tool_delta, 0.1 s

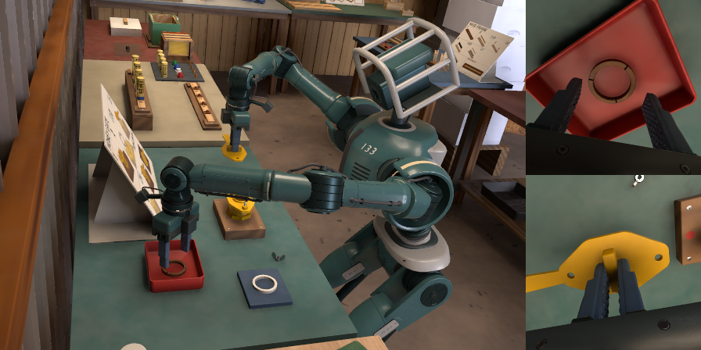R -6 646 1404, 0 100 1, 27 1 -96, 11. L -113 739 985, 1 100 0, 49 0 87, 66. Base. Camera 787, 6 46 89, 99 -12 0

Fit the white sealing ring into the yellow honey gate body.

R500500500500500500489 L486505481500500500500
